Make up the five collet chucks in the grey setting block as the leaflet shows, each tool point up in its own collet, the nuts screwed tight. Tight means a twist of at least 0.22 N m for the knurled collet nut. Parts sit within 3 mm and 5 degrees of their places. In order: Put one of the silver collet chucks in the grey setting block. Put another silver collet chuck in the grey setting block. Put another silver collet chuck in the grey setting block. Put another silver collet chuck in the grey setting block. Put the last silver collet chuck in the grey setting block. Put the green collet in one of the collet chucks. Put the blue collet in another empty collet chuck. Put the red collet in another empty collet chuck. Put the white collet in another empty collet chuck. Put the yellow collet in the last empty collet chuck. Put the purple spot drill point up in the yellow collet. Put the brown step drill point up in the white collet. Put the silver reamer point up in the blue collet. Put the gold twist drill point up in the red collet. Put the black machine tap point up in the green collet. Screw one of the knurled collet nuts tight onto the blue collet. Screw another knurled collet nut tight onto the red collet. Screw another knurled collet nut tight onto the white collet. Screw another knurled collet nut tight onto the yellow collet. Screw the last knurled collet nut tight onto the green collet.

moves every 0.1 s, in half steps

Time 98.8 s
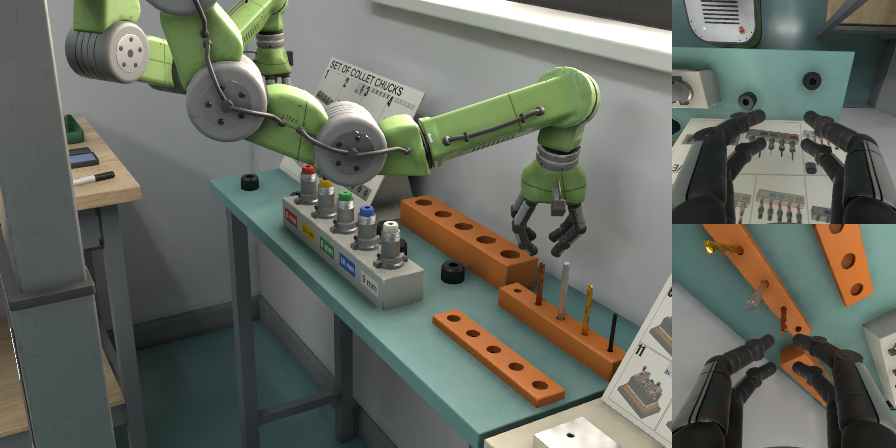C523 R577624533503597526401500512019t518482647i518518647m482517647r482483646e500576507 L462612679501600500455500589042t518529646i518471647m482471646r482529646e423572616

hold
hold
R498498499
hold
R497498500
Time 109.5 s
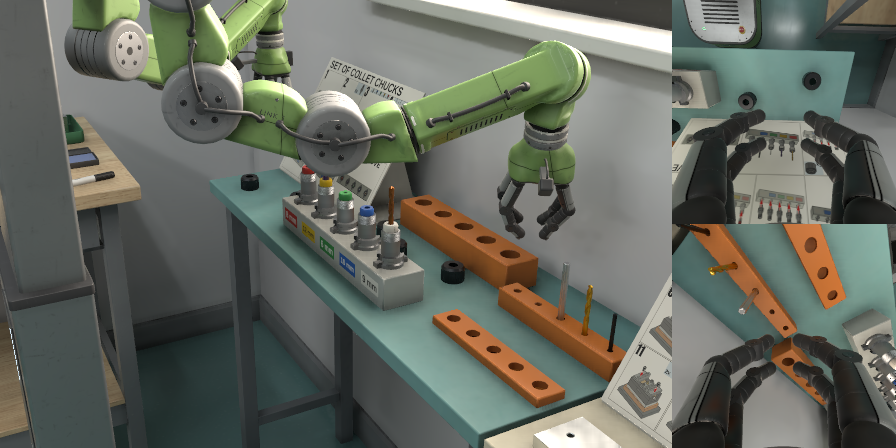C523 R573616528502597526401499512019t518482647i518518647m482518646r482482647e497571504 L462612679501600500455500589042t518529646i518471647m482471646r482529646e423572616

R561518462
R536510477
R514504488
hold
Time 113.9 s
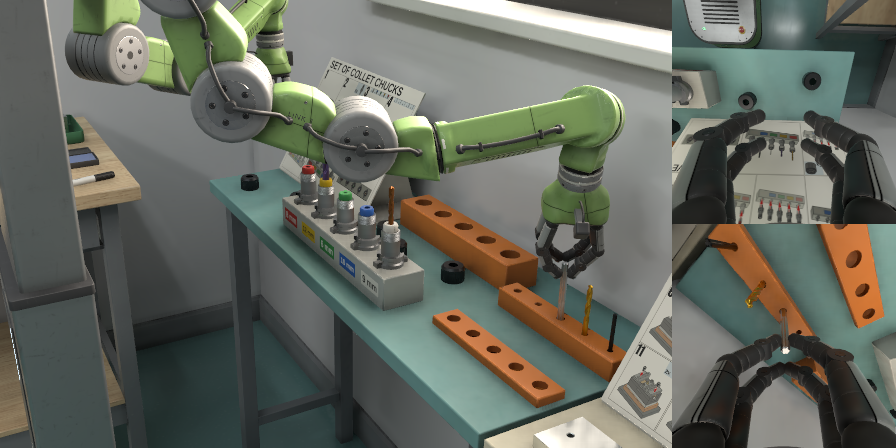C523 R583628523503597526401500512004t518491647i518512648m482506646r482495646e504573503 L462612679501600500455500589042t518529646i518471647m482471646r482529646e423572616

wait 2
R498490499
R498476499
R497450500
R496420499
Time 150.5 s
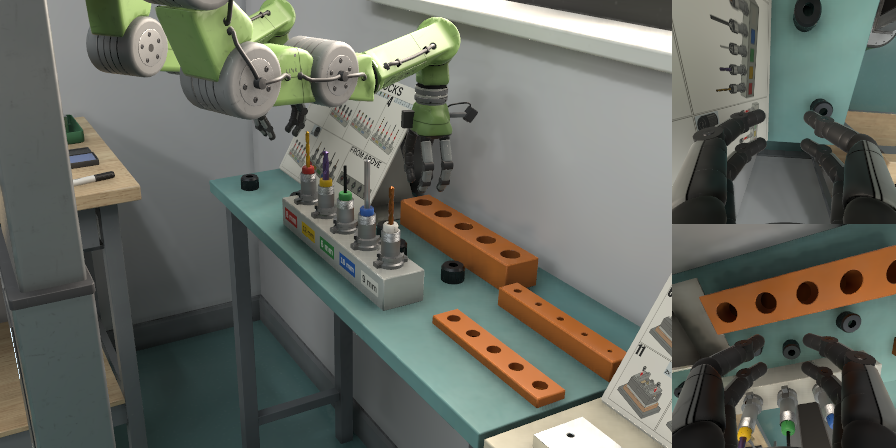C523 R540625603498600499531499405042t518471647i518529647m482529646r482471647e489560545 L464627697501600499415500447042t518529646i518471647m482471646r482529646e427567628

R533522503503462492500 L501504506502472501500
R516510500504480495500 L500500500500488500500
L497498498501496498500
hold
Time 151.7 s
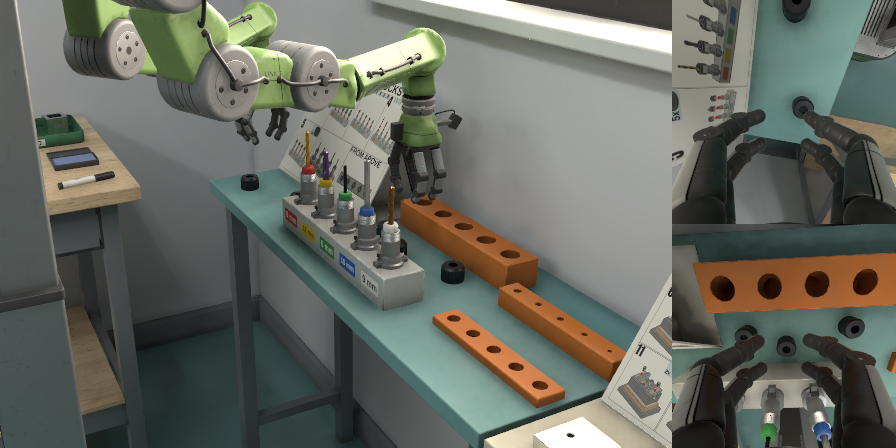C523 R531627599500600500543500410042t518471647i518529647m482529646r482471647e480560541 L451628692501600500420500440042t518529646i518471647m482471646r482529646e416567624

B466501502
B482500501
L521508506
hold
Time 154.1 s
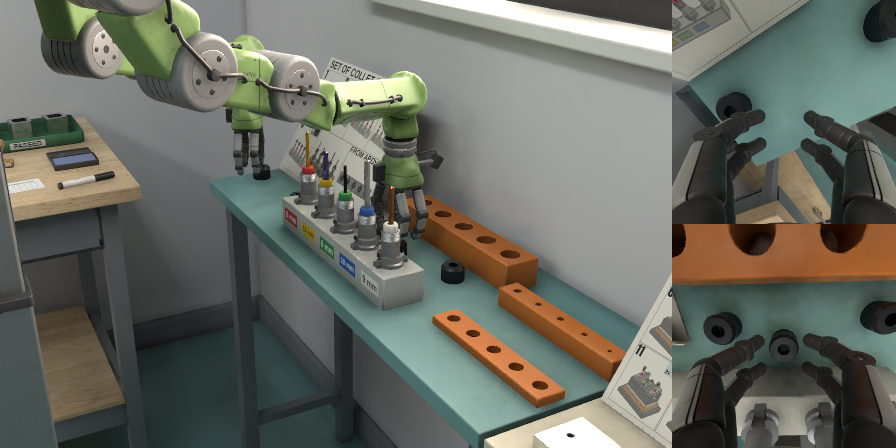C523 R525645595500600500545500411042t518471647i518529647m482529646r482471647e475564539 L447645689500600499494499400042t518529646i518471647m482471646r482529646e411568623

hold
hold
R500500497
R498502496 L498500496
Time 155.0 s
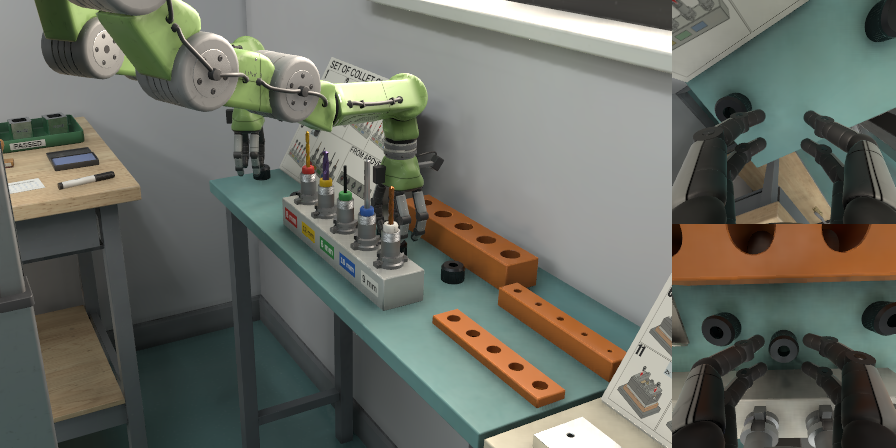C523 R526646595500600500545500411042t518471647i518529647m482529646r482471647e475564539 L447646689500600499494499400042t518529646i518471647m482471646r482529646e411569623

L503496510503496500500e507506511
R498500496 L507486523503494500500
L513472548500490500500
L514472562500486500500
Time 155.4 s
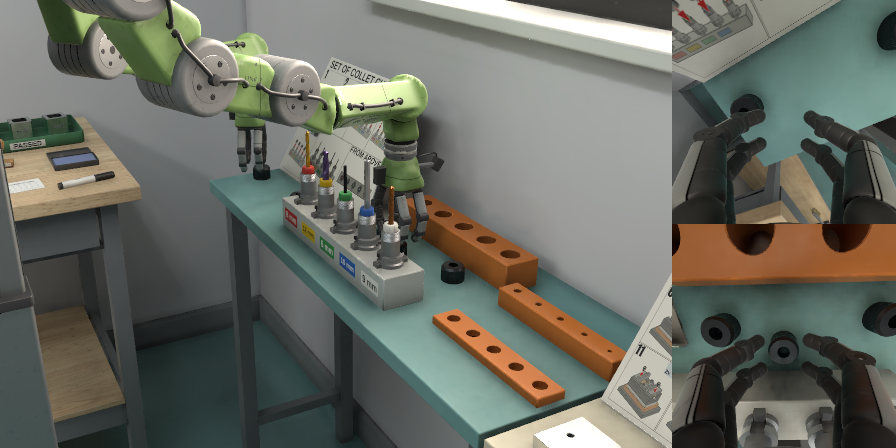C523 R526647595500600500545500411042t518471647i518529647m482529646r482471647e475565539 L448644695500600500498500400042t518529646i518471647m482471646r482529646e413567628

L516482564501482498500
Re503496502 L513504548501482498500e523474554
L506516525500488500500
L501520506502492501500
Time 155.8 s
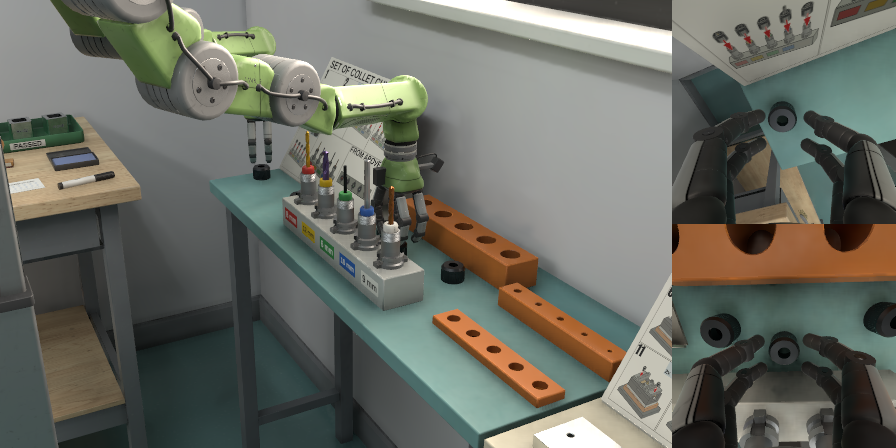C523 R526647596500600500545500411042t518471647i518529647m482529646r482471647e475565539 L451644706500600499510499400042t518529646i518471647m482471646r482529646e418560640

L498512499503496500500
Re505494504 Le500510500
hold
hold
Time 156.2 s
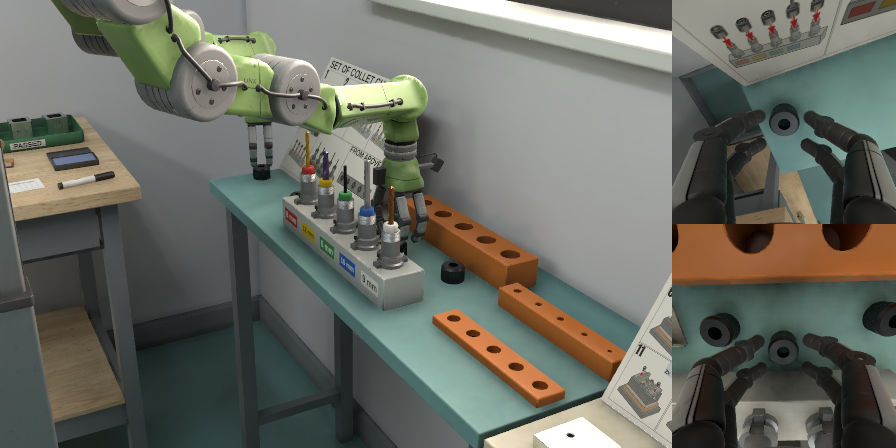C523 R526647595500600500545500411042t518471647i518529647m482529646r482471647e475565539 L451646707500600500512500401042t518529646i518471647m482471646r482529646e418562640

R495512496 L498508496
R492528494t500503500i500497500m500498500r500503500 L498518496
R492536494t500505500i500495500m500495500r500505500 L498526496
R497532495t500505500i500495500r500505500 L498528496t500497500i500503500m500502500r500498500
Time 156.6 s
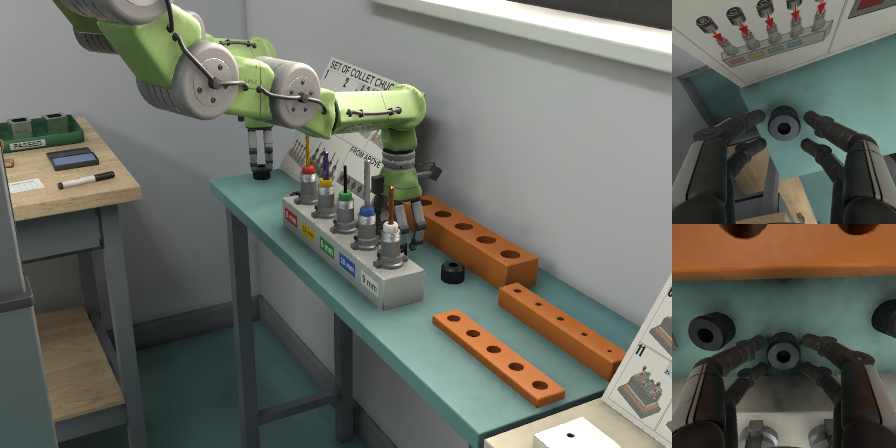C523 R525651595500600500545500411039t518473647i518528647m482528646r482472647e475566540 L451649707500600500512500401042t518529646i518471647m482471646r482529646e418562641

R498520496t500505500i500495500m500496500r500505500 L498528496t500495500i500505500m500504500r500496500
Rt500505500i500495500m500496500r500505500 L500520497i500505500r500496500
Rt500505500i500495500m500496500r500505500 L500508497t500495500i500505500m500504500r500496500
Rt500505500i500495500m500496500r500505500 Lt500495500i500505500m500504500r500496500
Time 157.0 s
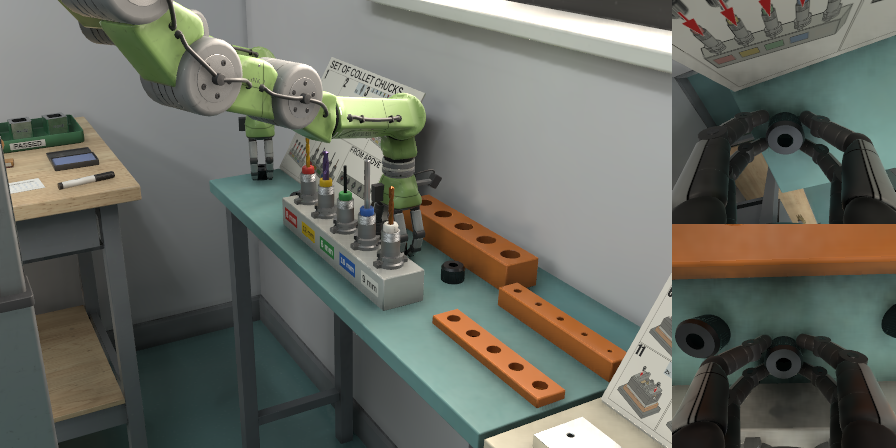C523 R525655595500600500545500411026t518479647i518522647m482522646r482478647e476567540 L451655707500600500512500401033t518525646i518476647m482475646r482525646e419562643

Rt500505500i500495500m500496500r500500499 L498496493t500495500i500505500m500504500r500496500
Rt500501500i500499500m500499500r500501500 Lt500495500i500505500m500504500r500496500
Rt500509496i500486495m500487495r500515495 Lt500501500i500505500m500504501r500496501
Rt500517492i500476489m500477490r500526489 Li500506500m500499501r500496501
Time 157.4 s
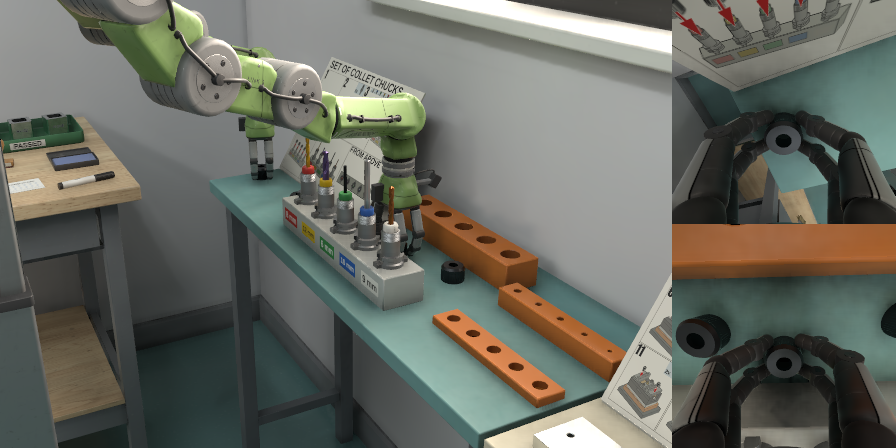C523 R525655595500600500545500411022t518481647i518520647m482520647r482479647e476567540 L451655707500600500512500401023t518520647i518481647m482478646r482521646e419562643

Rt500518491i500474488m500475489r500526488 Lt500498499i500502499m500501499r500499499
R497494498t500517493r500525489 Lt500487496i500515494m500514495r500486494
R495490496i500474488 Lt500479492i500527486m500527488r500473487
Rm500475489r500525489 Lt500475488i500535480m500534482r500466482
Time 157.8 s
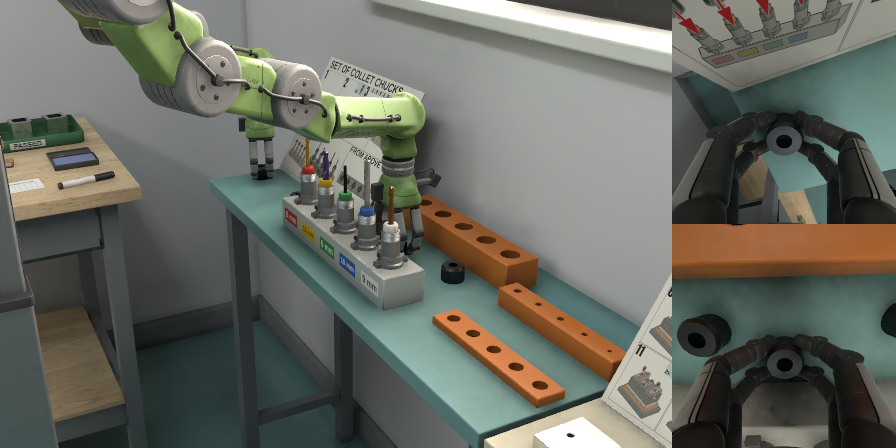C523 R525654595500600500545500411018t519484646i518518646m482518646r482482646e475567540 L451655707500600500512500401016t519516646i518484646m482481646r482519646e419562643

Rt499517492i500473487r500526488 Li500533481m500533483
Ri500472487m500474488r500527488 Li500531483r500467483
Rt499518492 Lt499480490
Ri500471486m500472487r500528487
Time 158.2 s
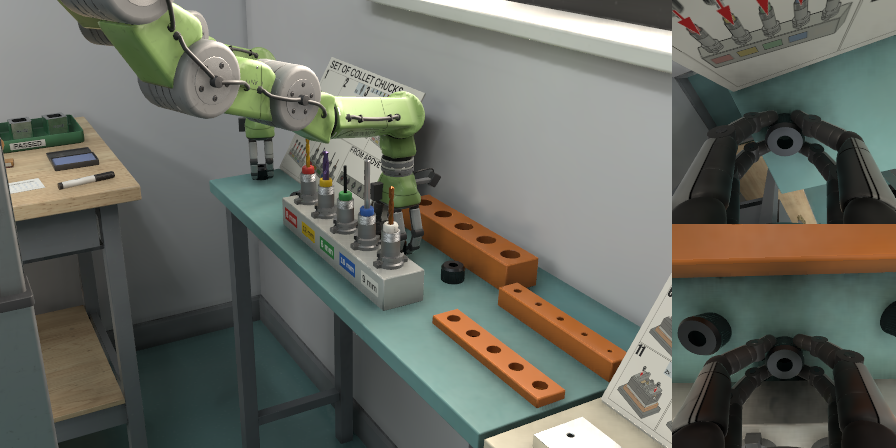C523 R524654595500600500545500411018t519484646i518518646m482518646r482482646e475567540 L451655707500600500512500401012t520514645i518486645m482482645r482519646e419562642

R498490496t500519491i500470485r500529486 L498486496m500531484
R498480496m500471486 L498470496
R498462496t500520491i500469485r500530486 L501444486500498500500
R498442496t499521490i500467483m500469485r500532484 L506416469500494500500
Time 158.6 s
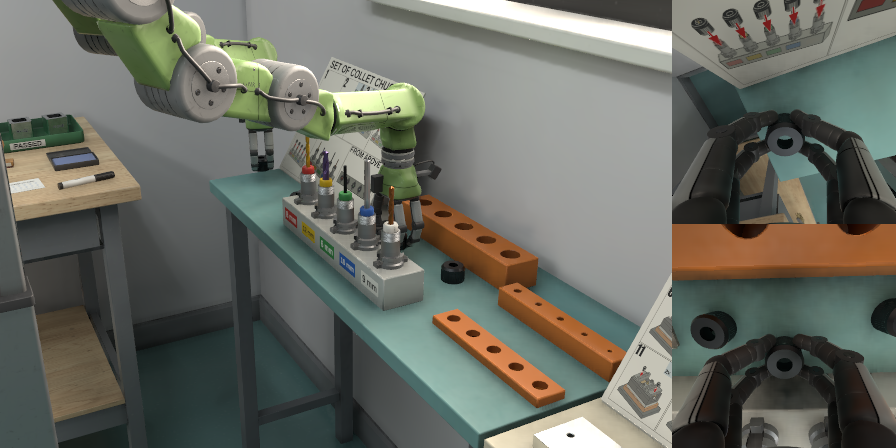C523 R525649595500600500545500411017t519485646i518518646m482518645r482482646e474567539 L452647706500600500513500401012t520514645i518486645m482482645r482519646e418562640

R498422496t499522489i500466482m500468484r500533483e502488501 L518408442500488500500e492504443
R498410493 L529418416500482500500
R498404493 L537432399499478502500
R496402492500498500500 L539438393497476500500
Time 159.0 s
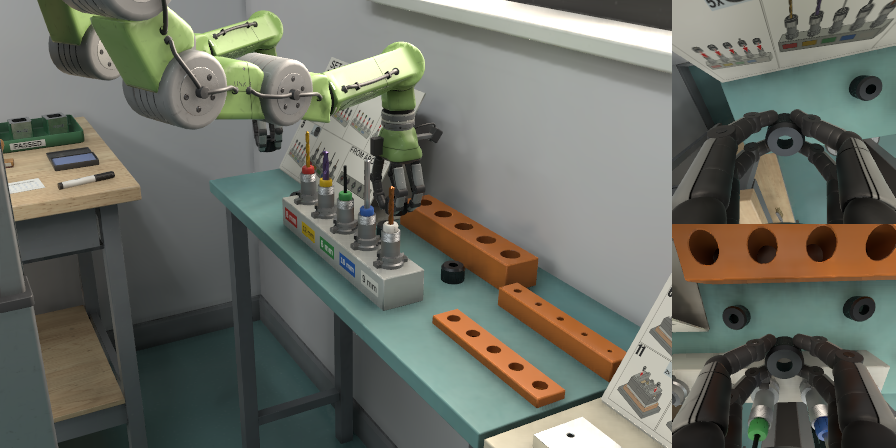C523 R524632594500600501545500411017t519485646i518518646m482518645r482482646e472564536 L457632691500600501524501403012t520514645i518486645m482482645r482519646e416564624

R492402488499492502500 L540440394497476500500
R485406480499486502500 L540442394497476500500
R476410469499478502500 L540442394497476500500
R471416456499470502500e493482489 L539442393497476500500e501480450
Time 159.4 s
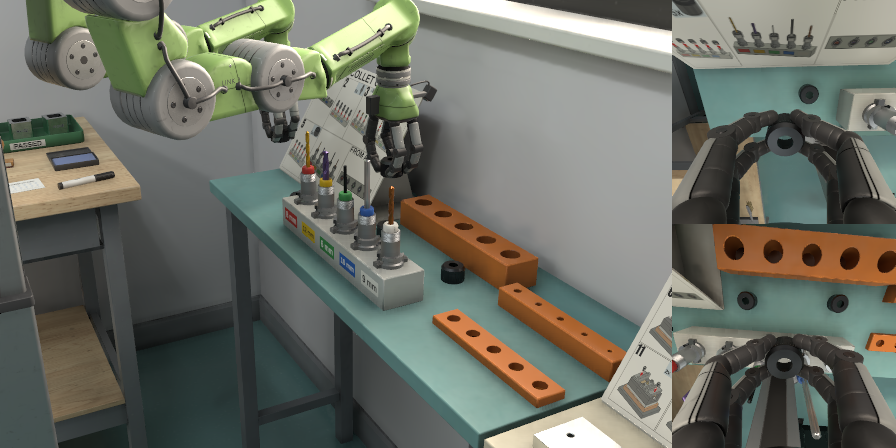C523 R521610590500600501556501417017t519485646i518518646m482518645r482482646e469558533 L467619666501600502542501409012t520514644i518486645m482482645r482519646e414561610

R465422447497464500500e493494489 L540440391497476500500e503492454
R462428442498458499500e492498488 L540440391497476500500e505502461
R461438443500458500500 L542442393497476500500e512504466
R464448449499462502500e483486479 L540444394497476500500e514498470
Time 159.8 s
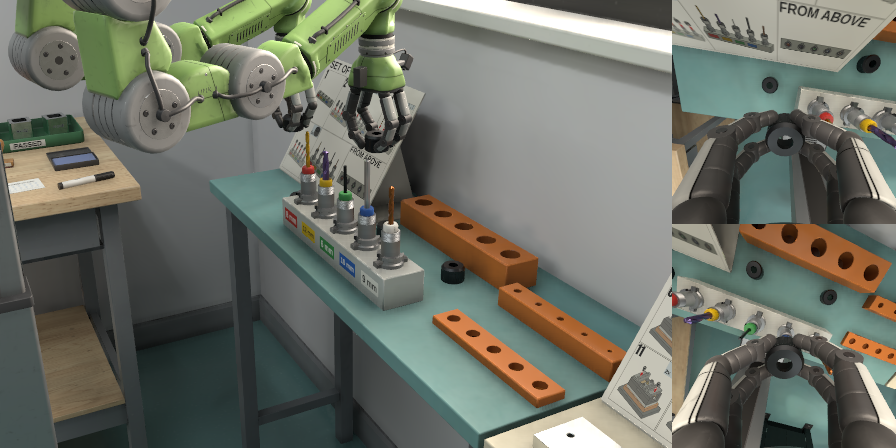C523 R513596579501600501578500437017t519485646i518518646m482518645r482482646e463558525 L476606644501600502558501418012t520513644i518486645m482482645r482519646e414561600

R472468458498466503500e495496491 L539450403497478500500e515490474
R481496472499466502500 L532460418497480500500
R488514483497470500500 L523478442497484500500e511488486
R492522491497480500500 L512504466497488500500
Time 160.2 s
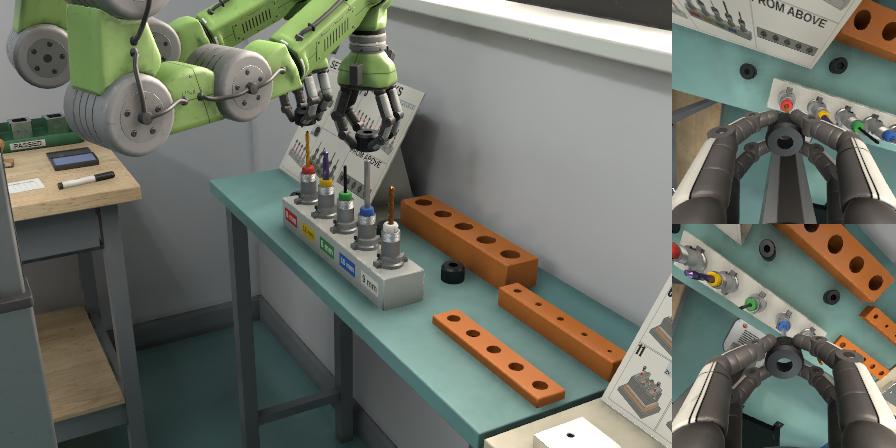C523 R510595573501600500590500456017t519485646i518518646m482518645r482482646e459558520 L482600629500600501568501427012t520514644i518486645m482482645r482519646e416558594

R495516496499490502500 L504512485
hold
hold
hold
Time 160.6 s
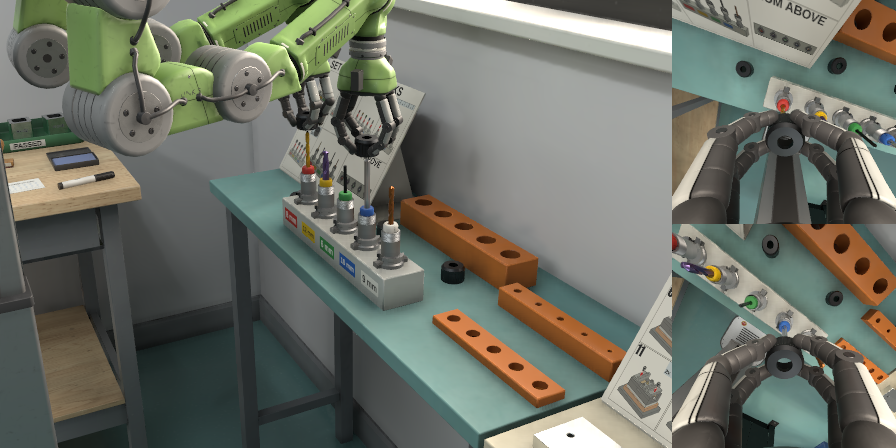C523 R510597573500600500591500458017t519485646i518518646m482518645r482482646e459558520 L482601628500600500569500428012t520513644i518486645m482482645r482519646e416559594

R498498496 L497498498
hold
hold
L497494498
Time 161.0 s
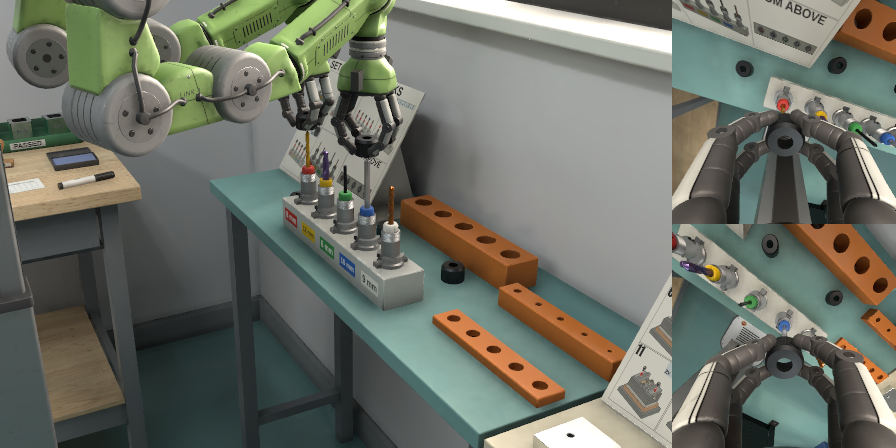C523 R510597573500600500591500458017t519485646i518518646m482518645r482482646e459558520 L482601628500600500569500428012t520513644i518486645m482482645r482519646e416559594

R498500499
hold
hold
hold
R498508499 L497508500
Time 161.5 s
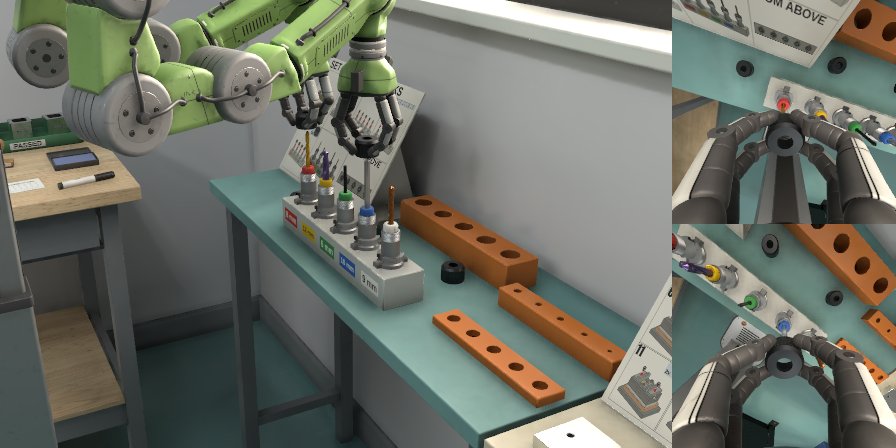C523 R510597573500600500591500458017t519485646i518518646m482518645r482482646e459558520 L482601628501600500569500428012t520513644i518486645m482482645r482519646e415559594

R498518499e498504499 L499520502500498500500
R498526499e495502496 L499528502
R497530500i501466482m501468484r501533483e494502495 L500530500
R498530499i501466482m501468484r501533483e497508498 L498532499e502512501
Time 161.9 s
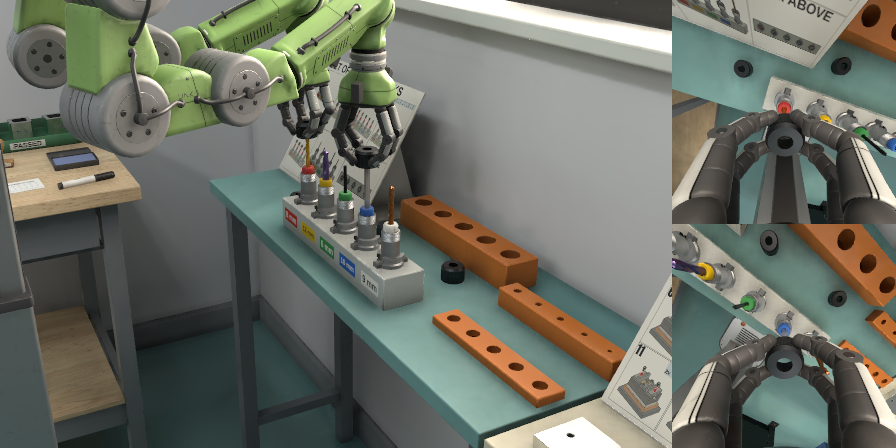C523 R510603574500600500591500458017t519485646i518518646m482518645r482482646e458559519 L482607629500600500570500428012t520513644i518486645m482482645r482519646e415563594

R498530499i501466482m501468484r501533483e497508498 L498534499
R497538498i501467482m501468484r501533483e495510496 L497544498e498510499
R497544498i501467482m501468484r501533483e497504498 L497552498e497524498
R500550497i501467482m501468484r501533483 L497554498
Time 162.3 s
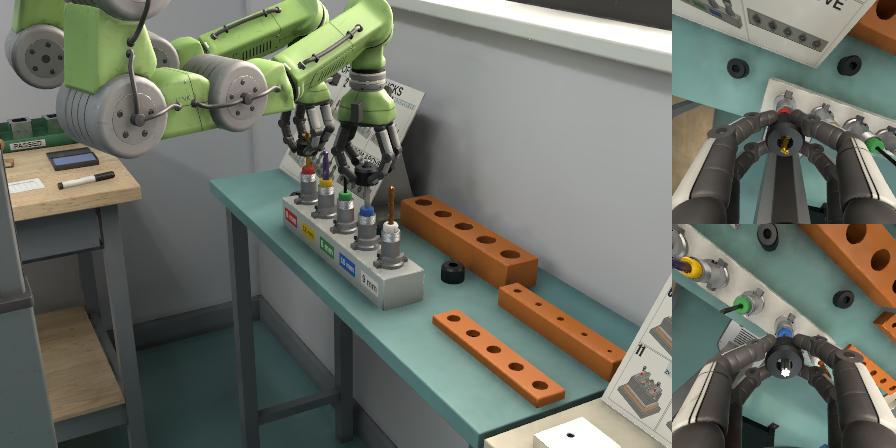C523 R510611574500600500591500458017t519485646i518517646m482518645r482482646e457561518 L482617629500600500570500428012t520513644i518486645m482482645r482519646e414566594

R500556497i501466482m501468484r501533483 L498552499
R498552499i501466482m501468484r501533483 L498536499
R497544498i501467482m501468484r501533483 L498522499
R497530498i501467482m501468484r501533483 L497514498
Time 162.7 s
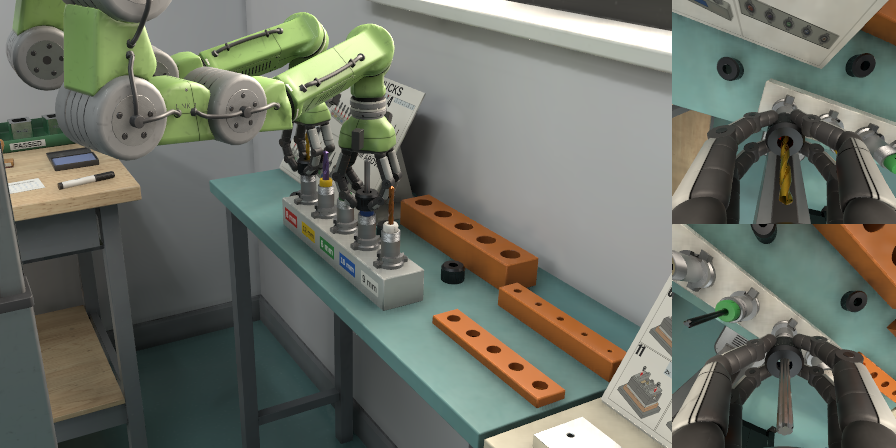C523 R510623574500600500591500458017t519485646i518517646m482518645r482482646e457566518 L482625629500600500570500428012t520513644i518486645m482482645r482519646e414570593

R497520498i501466482m501468484r501533483 L497510498
R500512497i501466482m501468484r501533483
R500510497i501466482m502468484r502533483
R498504499i502466482m502468484r502533483
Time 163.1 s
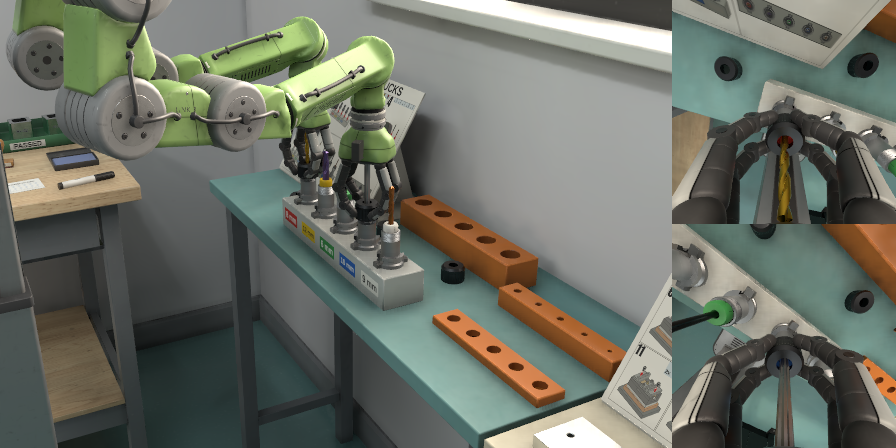C523 R510626574500600500591500458017t519484646i518517646m482518645r482482646e457567518 L482627629500600500570500428012t520514645i518486645m482482645r482519646e414571593

Ri502467482m502469484r502533483
Ri502467482m502468484r502533483
Ri502467482m502468484r502533483
Ri502467482m502468484r502533483
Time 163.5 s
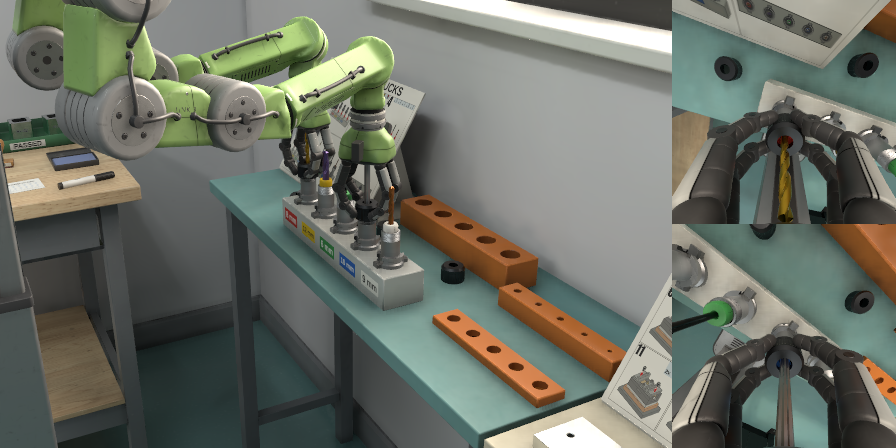C523 R510626574500600500591500458017t519485646i518517646m482518645r482482646e457567518 L482627629500600500570500428012t520514645i518486645m482482645r482519646e414571593

Ri502467482m502468484r502533483
R497502498501508498500i502467482m502468484r502533483 L498500499500508500500
R497502498501548498500i502467482m502468484r502533483 L500500497502548501500
R498502499500590500500i502467482m502468484r502533483 L498500496502592501500
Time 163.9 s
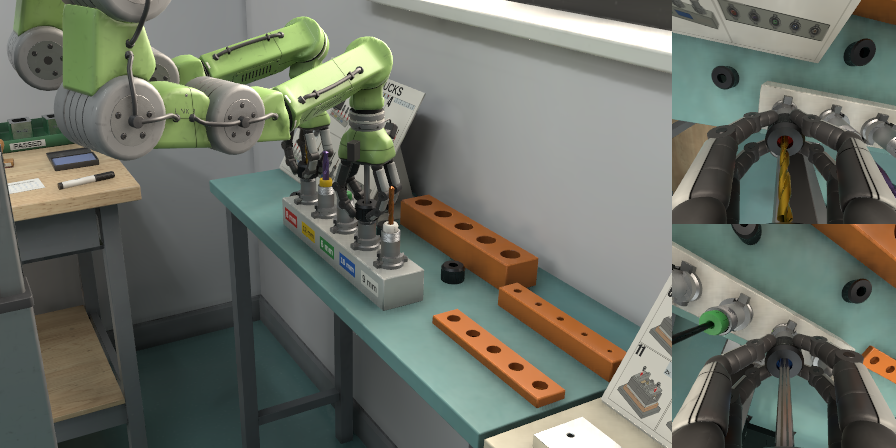C523 R510627574501600500584500446017t519485646i518517646m482518645r482482646e456568517 L482627629500600500559500419012t520513644i518486645m482482645r482519646e414571593

R500502497500612500500i502467482m502468484r502533483 L498500496500612500500
R500502497500618500500i502467482m502468484r502533483 L500500497500616500500
R500502497500618500500i502467482m502469484r502533483 L498500496500616500500
R498502496500618500500i502466481m502468483r502533483 L498500496500616500500
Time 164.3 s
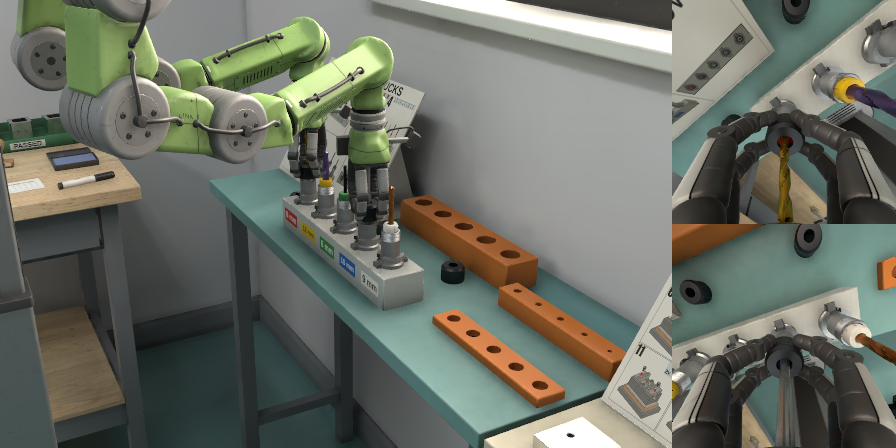C523 R510627574500600500506500400017t519484646i518517646m482518645r482482646e457572518 L483627628500600500469500405012t520513644i518486645m482482645r482519646e414574593

R498502496500620500500i502467482m502468484r502533483 L498500496500618500500
R498502496500620500500i502467482m502469484r502533483 L498500496500618500500
R498502496500618500500i502467482m502468484r502533483 L497500495500616500500
R498502496500618500500i502467482m502468484r502533483 L495500496500616500500
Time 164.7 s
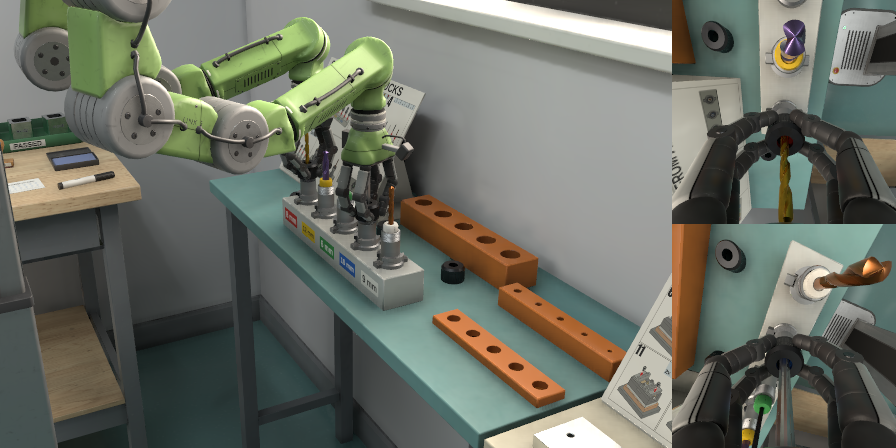C523 R510627573500600500435500424017t519484646i518517646m482518645r482482646e457576518 L483627628500600500412500453012t520513644i518486645m482482645r482519645e415577593

R498502496500618500500i502467482m502468484r502533483 L495500496500616500500
R498502496500618500500t498521490i502467482m502468484r502533483 L495500496500616500500
R498502496500618500500i502467482m502468484r502533483 L495500496500616500500
R498502496500618500500i502467482m502468484r502533483 L494500498500616500500
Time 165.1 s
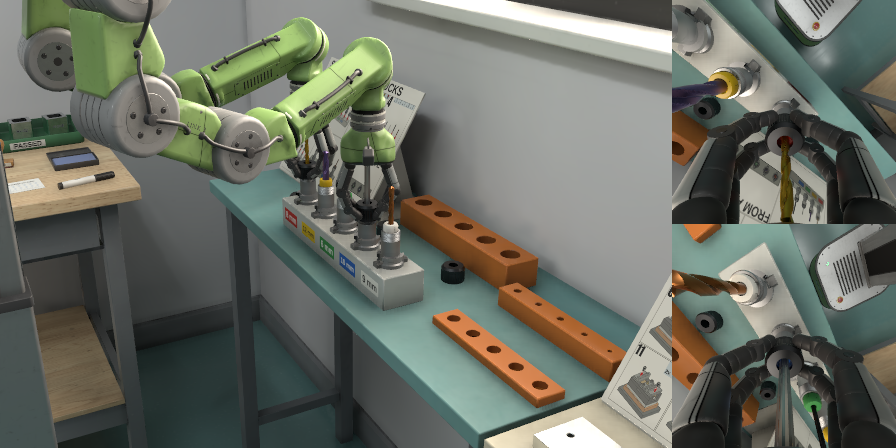C523 R510627573500600501401500511017t518484646i518517646m482518646r482482646e457579518 L482627628501600500411500546011t520513644i518486645m482482645r482519645e414580593

R497502498500618500500i502467481m502468483r502533483 L494500498500618500500
R497502498500618500500i502467481m502468483r502533483 L496500499502618501500
R497502498500620500500i502467482m502468483r502533483 L496500499502616501500
R497502498500620500500i502467482m502468483r502533483 L494500501500616503500
